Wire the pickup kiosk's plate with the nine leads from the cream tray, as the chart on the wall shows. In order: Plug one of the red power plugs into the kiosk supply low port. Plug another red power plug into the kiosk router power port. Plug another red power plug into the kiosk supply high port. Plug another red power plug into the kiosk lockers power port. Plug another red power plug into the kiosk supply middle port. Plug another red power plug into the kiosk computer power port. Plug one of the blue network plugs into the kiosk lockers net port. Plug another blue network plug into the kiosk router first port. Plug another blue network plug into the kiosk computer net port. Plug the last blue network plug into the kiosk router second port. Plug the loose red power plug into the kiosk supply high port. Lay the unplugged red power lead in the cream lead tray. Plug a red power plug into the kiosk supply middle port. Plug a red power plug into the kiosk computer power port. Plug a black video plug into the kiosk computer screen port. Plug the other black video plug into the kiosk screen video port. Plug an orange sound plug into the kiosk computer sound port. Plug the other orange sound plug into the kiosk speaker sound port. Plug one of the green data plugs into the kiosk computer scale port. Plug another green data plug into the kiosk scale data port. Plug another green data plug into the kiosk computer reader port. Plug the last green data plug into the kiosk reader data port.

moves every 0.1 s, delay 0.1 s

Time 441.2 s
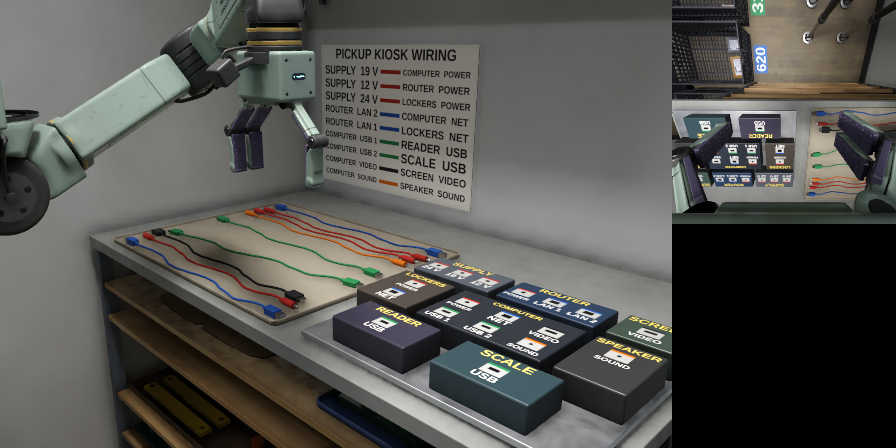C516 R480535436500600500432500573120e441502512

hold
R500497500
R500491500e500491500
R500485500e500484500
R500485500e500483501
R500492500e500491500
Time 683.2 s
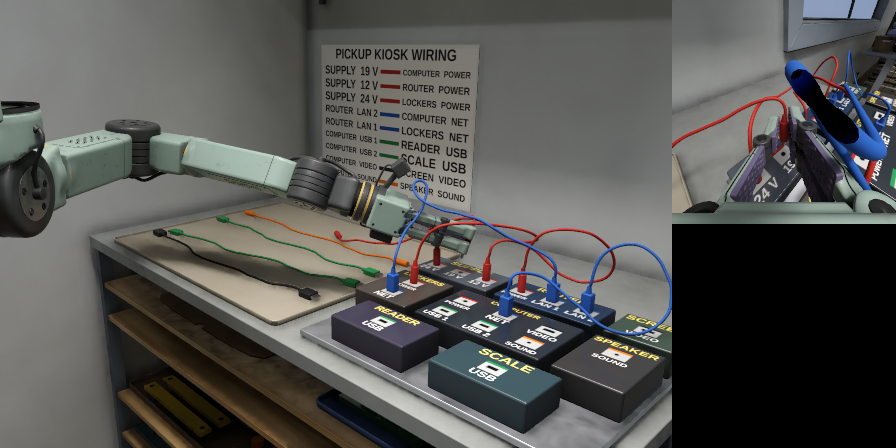C516 R546570486594533494494500400011e406541527

R500512500e496523499
R500508500e499518498
R500504500e500513498
R501503500e500508499
R501504500e500506499
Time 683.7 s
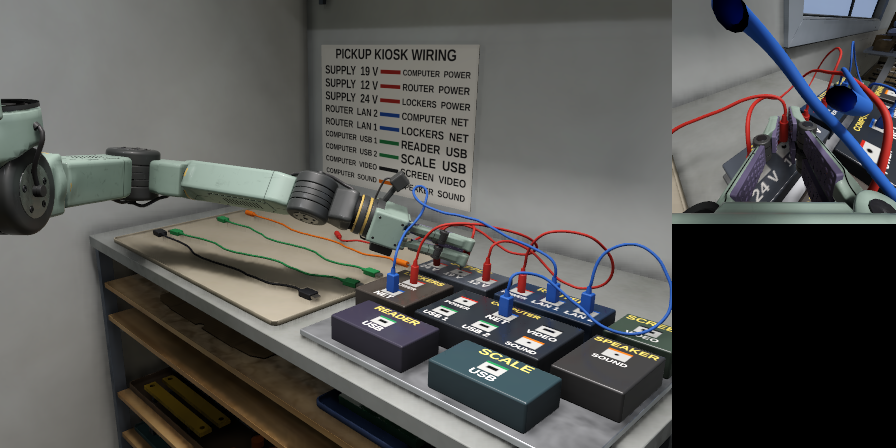C516 R546575487595532494494501400011e405553526

R500504500
R498504500500500501500
R497505501
R494505501
R493505501
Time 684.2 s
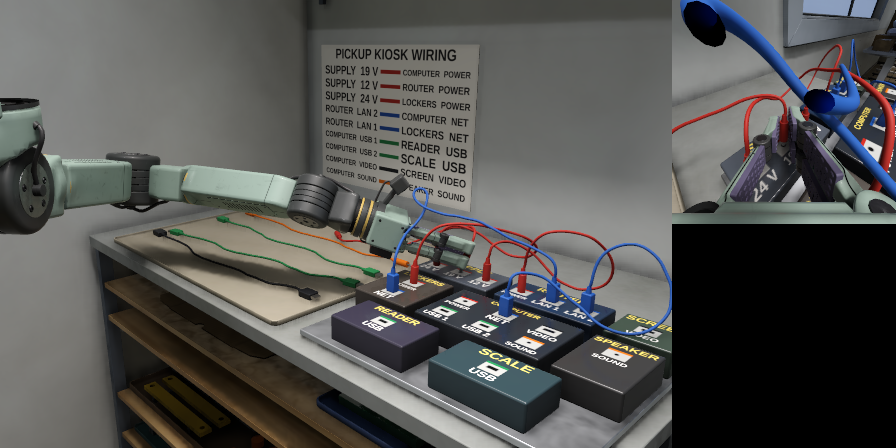C516 R546575487595531494493501400011e405555526

hold
R497504501
R498503501500500502500
hold
hold
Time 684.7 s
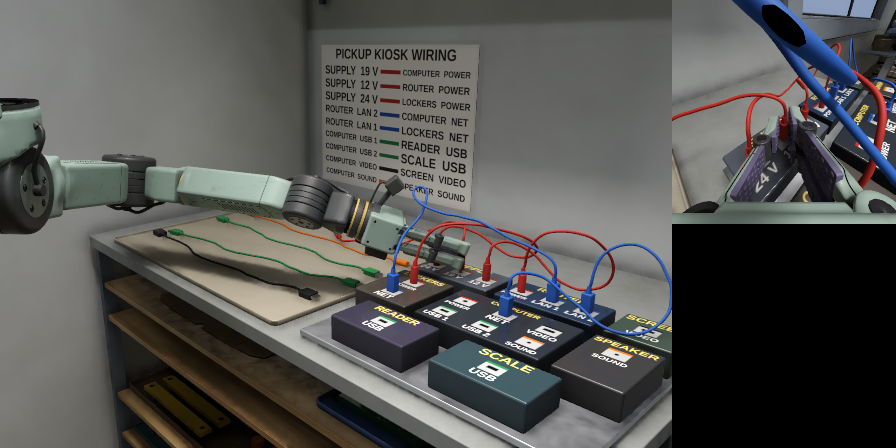C516 R544576487595532494493501400011e403555526

R501506501
R501508501500500502500
R502509501
R502510501500499503500
R501511501
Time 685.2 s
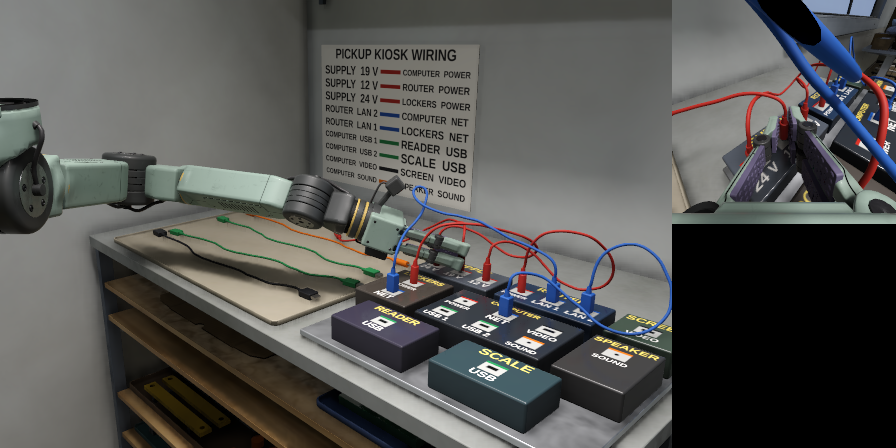C516 R544576487594532493493501400011e403554526

R501513501
R501514501499500503500
R501513501
hold
hold
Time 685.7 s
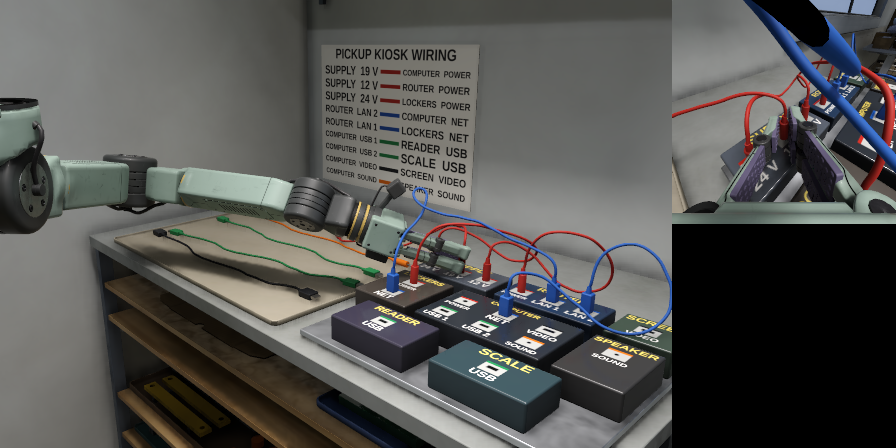C516 R544578487594533494493500400011e403556526

R501511500500500504500
hold
hold
hold
R500507500500499501500
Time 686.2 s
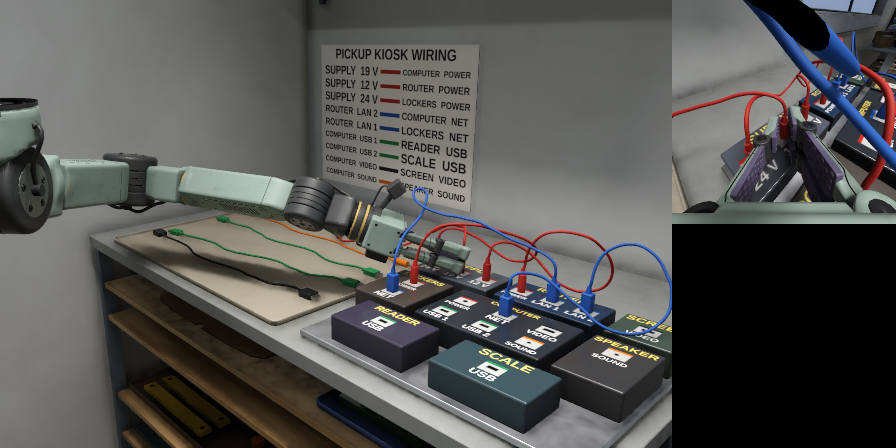C516 R544578487594533494493500400011e404555526

R500503501500499500500e497510499
R500501501499500500500e498510498
R500499500499500500500e499509498
R500499500500500499500e499505499
Re499502500
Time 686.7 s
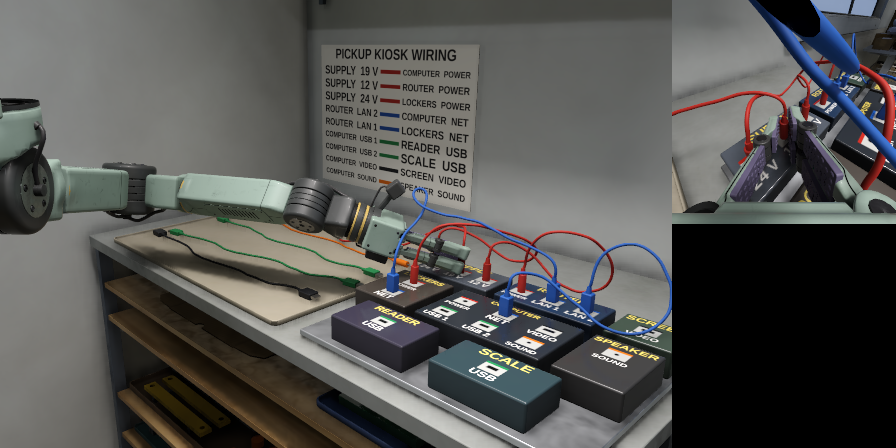C516 R544578487594532494494500400011e403559525

hold
hold
R500500500
R500501500500500500511
hold
hold
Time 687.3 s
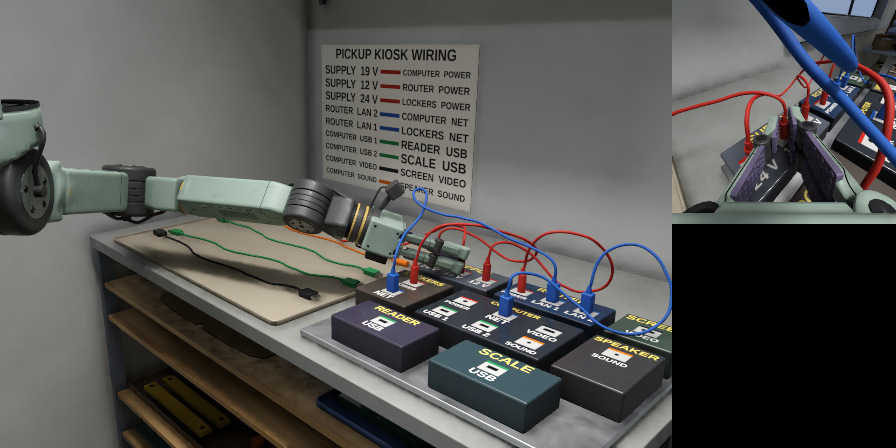C516 R544578487595532494493500400011e403560525

hold
R499500500
R494497500500500501500
R487493501500500503500
R478487502501500505500
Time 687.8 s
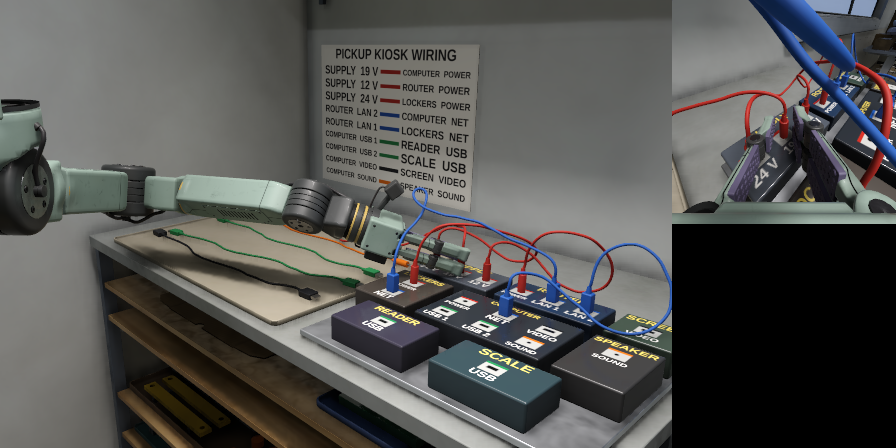C516 R543578487594532494493500400022e402559526

R470483503501501507500
R463481503501503510500
R459480505501504512503
R461481509501505514500e468419494
R465483515502506515506e472430488
